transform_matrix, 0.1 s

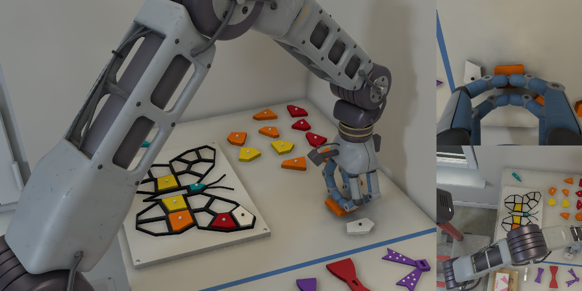R 869 213 814, 0 0 -100, -8 100 0, 0, tips 18 -9 130, 18 7 130, -18 6 130, -18 -6 130. Base. Camera 411 -519 1468, 23 82 -52, 95 -30 -5
matrix: -0.997 -0.082 -0.004 0.869 -0.082 0.997 -0.001 0.213 0.004 -0.001 -1.000 0.814; gripper: 0.000; thumb: 0.018 -0.009 0.130; index: 0.018 0.007 0.130; middle: -0.018 0.006 0.130; ring: -0.018 -0.006 0.130
base: 0.000 0.000 0.000

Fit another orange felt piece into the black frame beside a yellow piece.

matrix: -0.997 -0.082 -0.003 0.851 -0.082 0.997 -0.001 0.229 0.003 -0.001 -1.000 0.840; thumb: 0.018 -0.005 0.128; index: 0.018 0.001 0.127; middle: -0.018 0.001 0.128; ring: -0.018 -0.002 0.128
